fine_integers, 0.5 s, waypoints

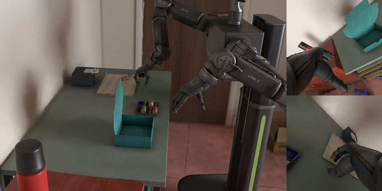R 440 -181 78, -2 -6 -100, 94 -35 0, 26, tips 13 20 105, 20 58 106, 5 58 105, -9 34 54, -18 33 50. L 335 459 254, 0 0 -100, -100 0 0, 81, tips 13 10 103, 18 -89 104, 3 -90 105, -11 -90 102, -24 -88 86. Base. Camera 587 1511 787, -8 -91 -42, -100 8 2
44050,-18141,7838,25470,17748,-772,2560,1252,2016,10466,2010,5842,10560,512,5829,10536,-856,3376,5439,-1820,3283,4984,33465,45924,25433,22177,-22206,12,8060,1262,1036,10329,1773,-8905,10425,336,-8955,10525,-1055,-9011,10210,-2367,-8788,8574,0,0,0

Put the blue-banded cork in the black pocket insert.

49592,-38015,7596,27120,13850,-2413,2654,1268,1974,10462,2013,5834,10562,514,5821,10539,-858,3382,5454,-1797,3290,5002,33478,45921,25429,22183,-22204,9,8060,1262,1036,10329,1773,-8905,10425,336,-8955,10525,-1055,-9011,10210,-2367,-8788,8574,1,17,0
